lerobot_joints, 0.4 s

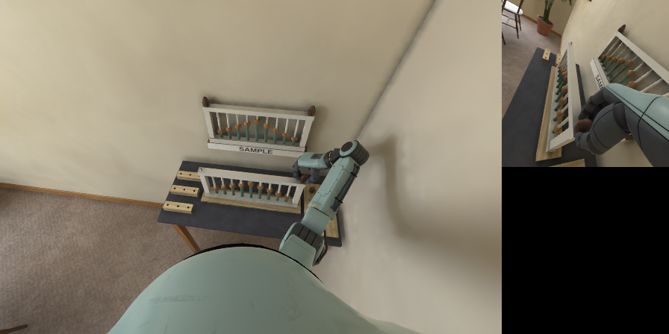R joints 45 32 76 38 -103 -77, 567 -319 1060, 0 0 -100, 74 67 0, 24, tips 19 34 148, 31 77 150, 8 77 150, -14 48 77. Torso joints 830. Base. Head -9 53. Camera 104 -13 1803, 60 -10 -79, -16 -99 0
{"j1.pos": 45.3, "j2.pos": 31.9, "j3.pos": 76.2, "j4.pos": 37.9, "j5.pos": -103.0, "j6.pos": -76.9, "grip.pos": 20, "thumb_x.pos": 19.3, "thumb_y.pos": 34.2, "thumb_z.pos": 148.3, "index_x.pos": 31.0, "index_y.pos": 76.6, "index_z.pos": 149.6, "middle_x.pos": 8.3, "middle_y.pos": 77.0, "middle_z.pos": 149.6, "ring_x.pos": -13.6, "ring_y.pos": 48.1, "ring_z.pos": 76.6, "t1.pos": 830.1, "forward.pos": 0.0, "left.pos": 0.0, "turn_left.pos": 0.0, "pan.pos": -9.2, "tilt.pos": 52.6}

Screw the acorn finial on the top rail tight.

{"j1.pos": 43.3, "j2.pos": 20.6, "j3.pos": 94.8, "j4.pos": 26.3, "j5.pos": -88.5, "j6.pos": -42.2, "grip.pos": 7, "thumb_x.pos": 21.1, "thumb_y.pos": 49.4, "thumb_z.pos": 144.9, "index_x.pos": 30.0, "index_y.pos": 69.6, "index_z.pos": 147.6, "middle_x.pos": 8.2, "middle_y.pos": 70.6, "middle_z.pos": 147.3, "ring_x.pos": -13.6, "ring_y.pos": 49.1, "ring_z.pos": 71.9, "t1.pos": 830.2, "forward.pos": -0.1, "left.pos": 0.0, "turn_left.pos": 0.0, "pan.pos": -9.1, "tilt.pos": 52.6}
